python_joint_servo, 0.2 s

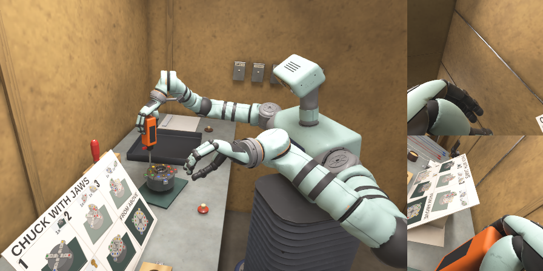R joints 89 52 -32 82 104 -99 44, 648 -151 274, 6 9 -99, 85 51 10, 36, tips 11 7 104, 16 55 105, 5 56 106. L joints 70 86 -26 125 50 -89 105, 592 320 385, 81 12 -58, -54 -25 -81, 20, tips 13 -23 105, 17 -56 105, 3 -55 105. Torso joints 159. Base. Camera 711 770 678, -26 -87 -41, -96 26 6
right.servo_j([1.561, 0.902, -0.565, 1.437, 1.812, -1.727, 0.769])
right.gripper.move(0.036)
right.move_thumb(0.011, 0.007, 0.104)
right.move_index(0.016, 0.055, 0.105)
right.move_middle(0.005, 0.056, 0.106)
left.servo_j([1.225, 1.509, -0.453, 2.177, 0.865, -1.556, 1.834])
left.gripper.move(0.020)
left.move_thumb(0.013, -0.023, 0.105)
left.move_index(0.017, -0.056, 0.105)
left.move_middle(0.003, -0.055, 0.105)
torso.move(0.159)
base.move(0.000, 0.000, 0.000)

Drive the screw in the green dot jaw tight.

right.servo_j([1.572, 0.894, -0.577, 1.453, 1.809, -1.730, 0.799])
right.gripper.move(0.020)
right.move_thumb(0.017, 0.050, 0.091)
right.move_index(0.017, 0.026, 0.091)
right.move_middle(0.004, 0.038, 0.097)
